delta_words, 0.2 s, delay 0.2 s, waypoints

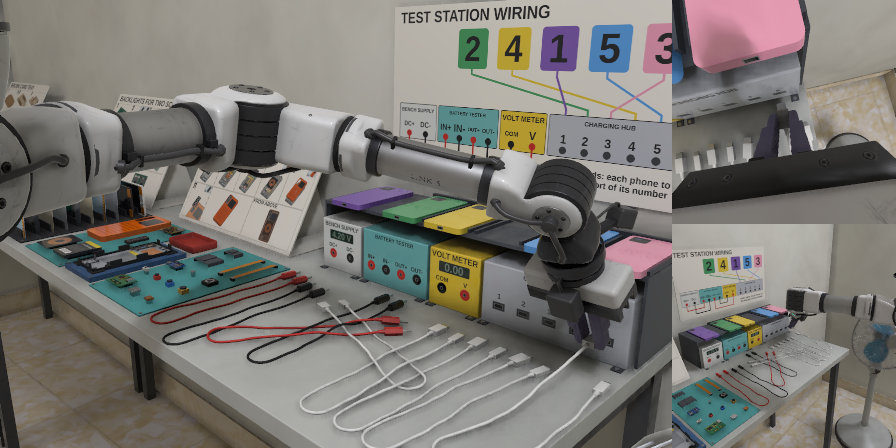R 313 351 723, 37 86 34, 68 0 -73, 15. Camera 407, 0 27 96, 100 1 0

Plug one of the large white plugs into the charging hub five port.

R right 9 down 12 away 7 tipaway 0 close 15
